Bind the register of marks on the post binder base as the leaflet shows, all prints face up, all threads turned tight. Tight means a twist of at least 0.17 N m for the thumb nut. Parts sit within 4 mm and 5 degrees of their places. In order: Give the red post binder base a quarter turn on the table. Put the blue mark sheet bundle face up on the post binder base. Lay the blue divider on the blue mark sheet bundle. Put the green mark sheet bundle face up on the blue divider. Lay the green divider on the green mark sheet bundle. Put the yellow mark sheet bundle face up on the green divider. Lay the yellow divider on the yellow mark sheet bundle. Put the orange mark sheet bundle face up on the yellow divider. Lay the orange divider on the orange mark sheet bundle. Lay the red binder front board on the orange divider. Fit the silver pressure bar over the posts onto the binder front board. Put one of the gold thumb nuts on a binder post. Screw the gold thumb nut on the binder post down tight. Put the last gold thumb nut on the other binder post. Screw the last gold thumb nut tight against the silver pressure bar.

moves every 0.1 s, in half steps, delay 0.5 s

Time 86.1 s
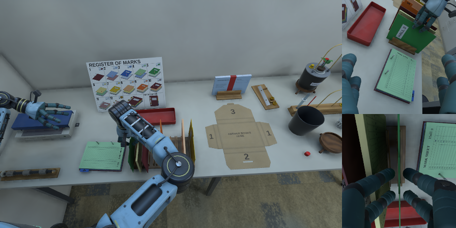C554 R448685349496600500400496498008t518488631i519512631m481513631r481488631e501627290 L372663368587549494519457412112t519566631i519434631m481434631r481566631e315660298

Rt500501499i500497499m500498499r500501500
Rt500513493i500479488m500481489r500518490
Rt500525485i500464474m500466475r500533476
Rt500531477i500457461m500458462r500541462
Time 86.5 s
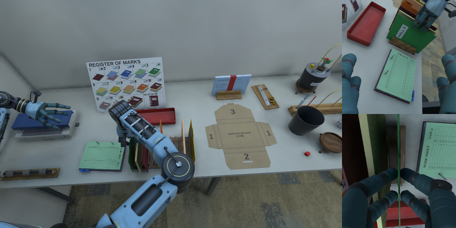C554 R448685349496600500400496498000t518492631i519508631m481509631r481492631e501627290 L372663368587549494519457412112t519566631i519434631m481434631r481566631e315660298

Rt500530478i500458462m500459463r500540464
Rm500460464
R500480498
R502448498
R502416511508500500500
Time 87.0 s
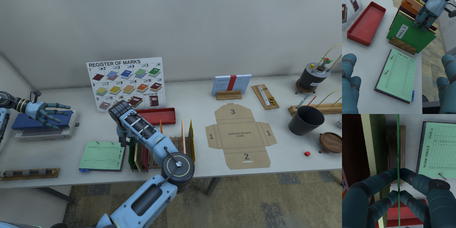C554 R448685349496600500400496498000t518495630i519506630m481506630r481495630e501627290 L372663368587549494519457412112t519566631i519434631m481434631r481566631e315660298

R502394531520500500500e501458506
R501386553533500499500
R500384569542502496500
R498384577546502497500
R497384581548502496500
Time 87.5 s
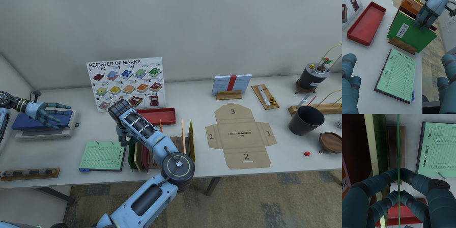C554 R448681349495600501400496498000t518495630i519506630m481506630r481495630e501625290 L372663368587549494519457412112t519566631i519434631m481434631r481566631e315660298

R497384581548502496500
R498384579550502496500
R495394574549504500500
R487408563548506506500e495478503
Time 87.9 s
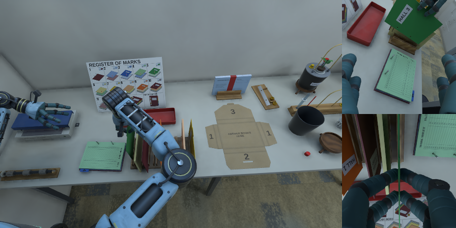C554 R448663358496598518400497498000t518495630i519506630m481506630r481495630e501618292 L372663368587549494519457412112t519566631i519434631m481434631r481566631e315660298

R479438541541512517500
R468472516536516526500t500529480
R462502494530520535500
R459516483525522538500
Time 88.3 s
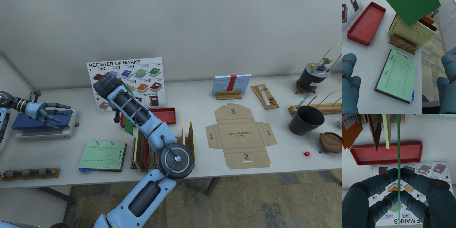C554 R448644372498590543400499498000t518495630i519506630m481506630r481495630e498614294 L372663368587549494519457412112t519566631i519434631m481434631r481566631e315660298

R457522479524522542500
R455522478522522541500
R455522478522520541500
R455524478522520541500
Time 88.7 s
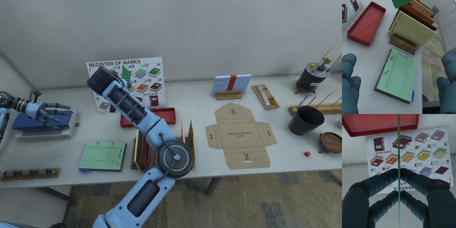C554 R444634380494578563401489504000t518495630i519506630m481506630r481495630e500614292 L372663368587549494519457412112t519566631i519434631m481434631r481566631e315659298

R455524478522520541500
R455524478522522541500
R455522478522522541500
R453522478522522541500
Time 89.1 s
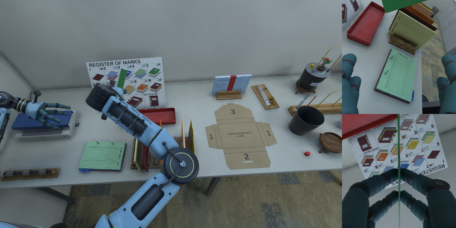C554 R437637377487566574407466514000t518495630i519506630m481506630r481495630e503619289 L372663368587549494519457412112t519566631i519434631m481434631r481566631e315659298

R453524478522520541500
R454526476522520541500
R455534470522522541500e475562503
R455544460522522539500
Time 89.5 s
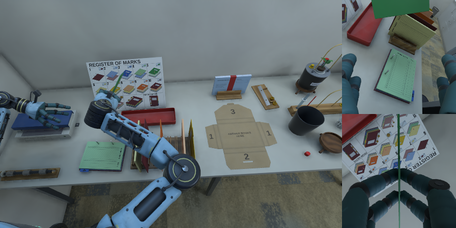C554 R430641374482553583420444519000t518495630i519506630m481506630r481495630e503626288 L372663368587549494519457412112t519566631i519434631m481434631r481566631e315659298

R456560448522524539500
R455576431521522539500
R459590420519522539500
R463598411517520536500e459590463
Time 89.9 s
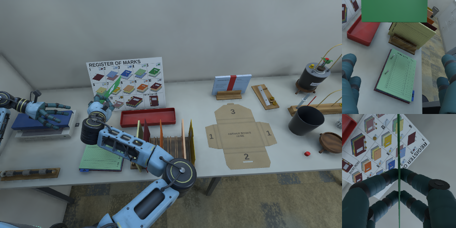C554 R422645371482539590437425520000t518495630i519506630m481506630r481495630e500636288 L372663368587549494519457412112t519566631i519434631m481434631r481566631e315659298

R467602405515520534500e458584457
R467604403514518531500e454580454
R467604403512518529500e451576451
R467606403512518529500e447572450
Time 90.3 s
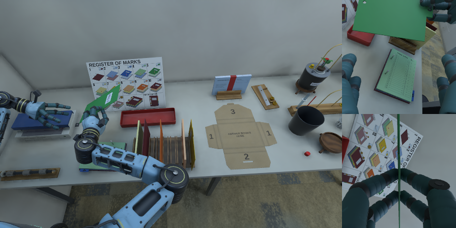C554 R416655363487525596458411518000t518495630i519506630m481506630r481495630e494650286 L372663368587549494519457412112t519566631i519434631m481434631r481566631e315660298

R469604406512518529500e443566449
R470604410513516527500e443560451
R477600426510514522500e448548456
R484596450507508516500e456536466
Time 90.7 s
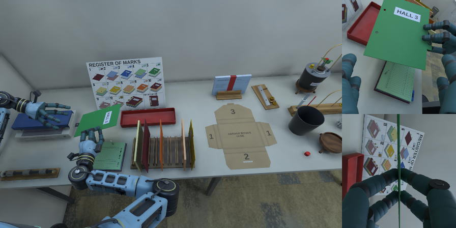C554 R410672348494516599478403514000t518495630i519506630m481506630r481495630e488663278 L372663368587549494519457412112t519566631i519434631m481434631r481566631e315660298

R492578472e470522479
R497548487
hold
hold
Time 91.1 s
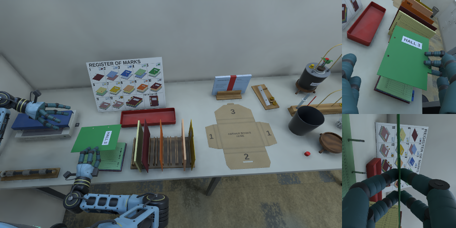C554 R406689333502509600495401509000t518495630i519506630m481506630r481495630e478674270 L372663368587549494519457412112t519566631i519434631m481434631r481566631e315660298

hold
hold
R500504498500502500500t500528481
R500508498
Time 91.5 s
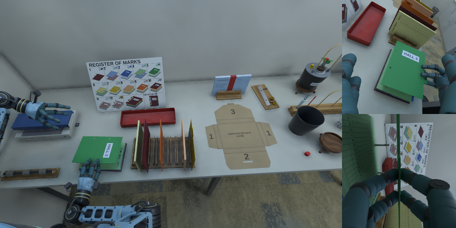C554 R404701329504507600500400507000t518495630i519506630m481506630r481495630e475676267 L371663368587549494519457412112t519566631i519434631m481434631r481566631e315660298

R500514498
R500514498
R500516498
R500516498
R500514498
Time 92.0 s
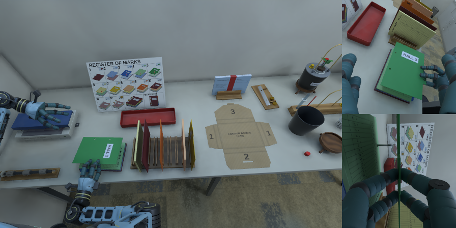C554 R404702328505507600500400507000t518495630i519506630m481506630r481495630e474677267 L372663368587549494519457412112t519566631i519434631m481434631r481566631e315660298

R500516498498500500500
R500518498485500501500
R502522498469500502500
R502524498459500502500
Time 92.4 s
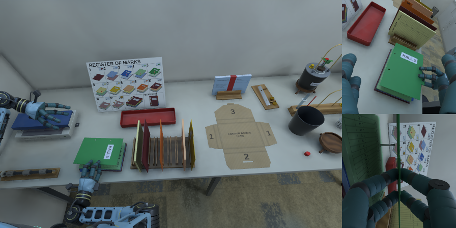C554 R404704328505507600500400507000t518495630i519506630m481506630r481495630e473677267 L372663368587549494519457412112t519566631i519434631m481434631r481566631e315660298

R502524498456500503500
R500518498467500501500
hold
R498502498492500500500
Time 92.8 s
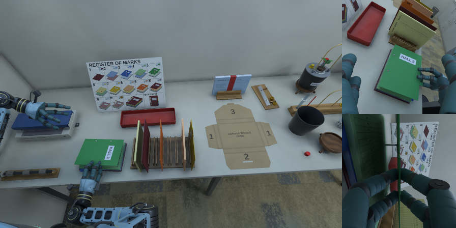C554 R404707328505511599500401511000t518495630i519506630m481506630r481495630e473677266 L371663368587549494519457412112t519566631i519434631m481434631r481566631e315660298

Rr500540463
R500500498
hold
R500498498t500516492i500475485m500477486r500524485
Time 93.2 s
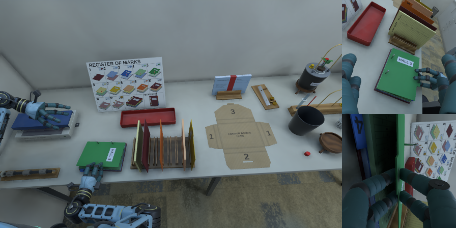C554 R404711329505532595501405532000t518494630i519505630m481505630r481494630e475677265 L372663368587549494519457412112t519566631i519434631m481434631r481566631e315660298

R500496498t500501500i500501500m500499500r500499500
R500494498t500498500i500502500m500502500r500498500
R500492498t500496500i500504500m500504500r500496500e502496509
R500492498t500492500i500509500m500509500r500492500
R500490498t500491500i500511500m500511500r500491500
R500492488i500508500m500508501r500494500
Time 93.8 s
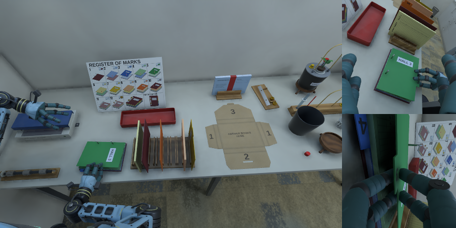C554 R404712328505534594501406534000t518493631i519506631m481506630r481493631e475677265 L372663368587549494519457412112t519566631i519434631m481434631r481566631e315660298

R500494471t500497500i500503500m500504501
R499486455504500501500
R499464447510500500500
R499434455517500497500
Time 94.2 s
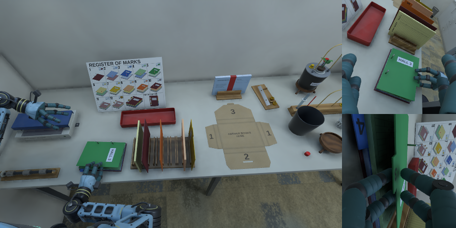C554 R404711328505534594501406534012t518486631i519514631m481513630r481486631e475677266 L372663368587549494519457412112t519566631i519434631m481434631r481566631e315660298

R503402478524498495500e512492509
R508386510524494491500e521480527
R517384546519490486500e532468543
R523394574512486480500e541456549
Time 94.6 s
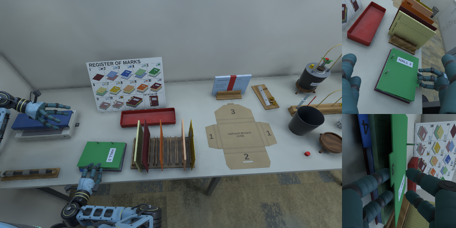C554 R404708323505533594501405533018t518482631i519517631m481517631r481483631e476677264 L372663368587549494519457412112t519566631i519434631m481434631r481566631e315660298

R528402594505484477500e548448555
R531410605499482473500e550440555
R533414609497480473500e548436553
R533416609495480473500e547430551
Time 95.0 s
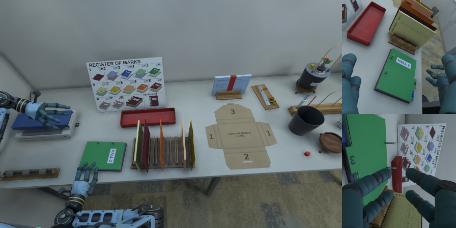C554 R405692323503521598497402521018t518482631i519517631m481517631r481483631e479675267 L371663368587549494519457412112t519566631i519434631m481434631r481566631e315660298

R533416609495480473500e543426550
R535416605494478472500e544420546
R540418602490476469500e545416538
R543428587486474469500e548412526
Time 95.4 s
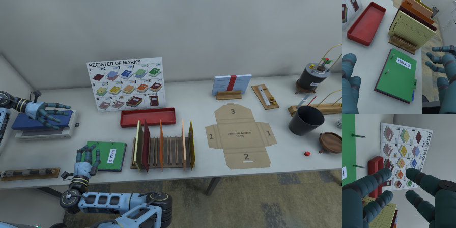C554 R409677339497520598481404519018t518482631i519517631m481517631r481483631e487666275 L372663368587549494519457412112t519566631i519434631m481434631r481566631e315660298

R546440565480472469500
R546458536475472472500
R545472511471472474500
R544486495468472475500
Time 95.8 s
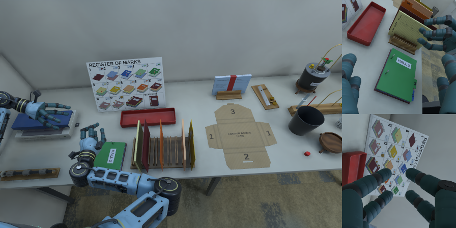C554 R414664357489525596463409519018t518482631i519517631m481517631r481483631e494653283 L372663368587549494519457412112t519566631i519434631m481434631r481566631e315660298

R544494485466472475500
R543498480466474475500
R541500478466474475500
R542502476466474475500
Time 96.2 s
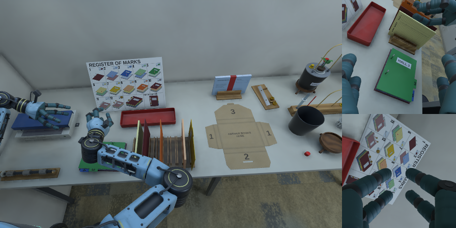C554 R421656366480539590445420523018t518482631i519517631m481517631r481483631e502640284 L372663368587549494519457412112t519566631i519434631m481434631r481566631e315660298

R542502476464474476500
R541502478464474476500
R539500478464472474500
R539502478464472474500
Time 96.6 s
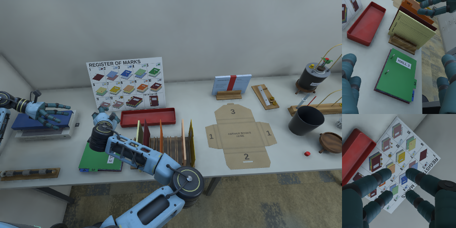C554 R428656363474558577430434527018t518482631i519517631m481517631r481483631e508631281 L372663368587549494519457412112t519566631i519434631m481434631r481566631e315660298

R539502478464472474500
R539502478464474474500
R539502478466474475500
R539502478466474475500
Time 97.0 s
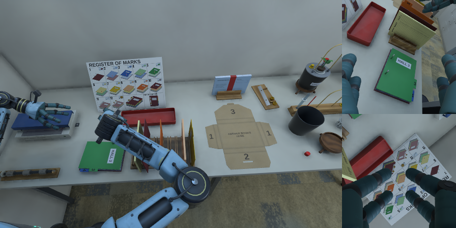C554 R435657360474575561418450527018t518482631i519517631m481517631r481483631e510625280 L372663368587549494519457412112t519566631i519434631m481434631r481566631e315660298

R539502478464474474500
R539502478464474474500
R539504479464474474500
R539508479466474475500
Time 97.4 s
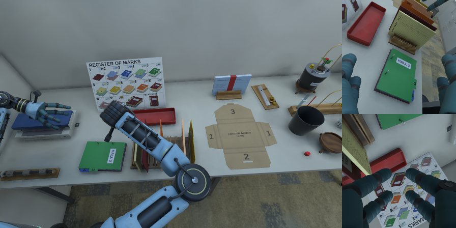C554 R442658356478588541408467521018t518482631i519517631m481517631r481483631e509622281 L372663368587549494519457412112t519566631i519434631m481434631r481566631e315660298

R539514479466474475500
R533536480470478477500
R524566484479484483500
R512574490488490489500e492518507
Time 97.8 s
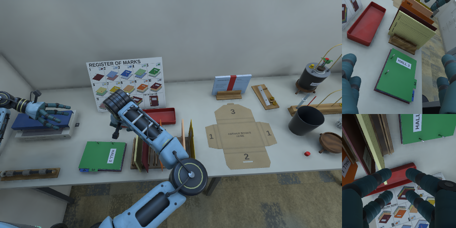C554 R449659352487597520402484512018t518482631i519517631m481517631r481483631e506620285 L372663368587549494519457412112t519566631i519434631m481434631r481566631e315660298

R506554493
hold
hold
R500500498
